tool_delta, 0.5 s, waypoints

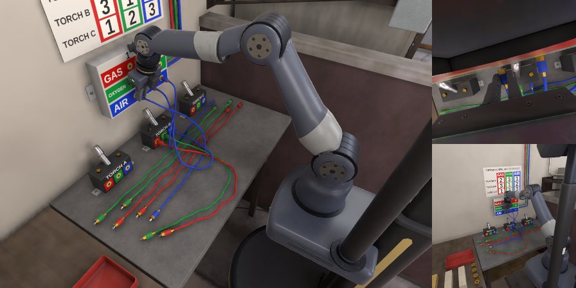R -244 541 805, -31 94 18, 50 0 87, 15. Base. Camera 748, 2 69 73, 100 -3 0

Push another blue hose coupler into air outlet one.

R508499503500503500485 B500500500
